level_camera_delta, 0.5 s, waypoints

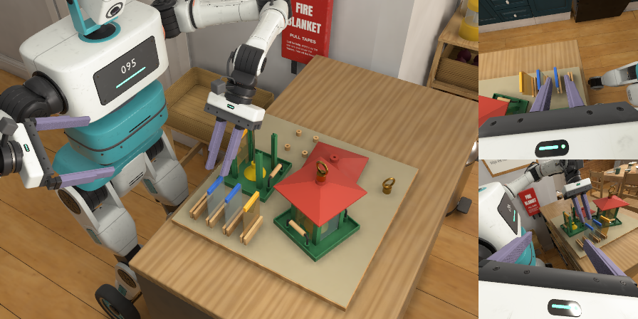R -347 733 781, 71 41 57, 46 33 -82, 128. L -90 841 809, -32 83 -45, -84 -3 54, 30. Base. Camera 1878, -3 71 70, 100 5 0

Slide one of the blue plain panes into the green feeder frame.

R500500500 L491533477499499500500 B500500500
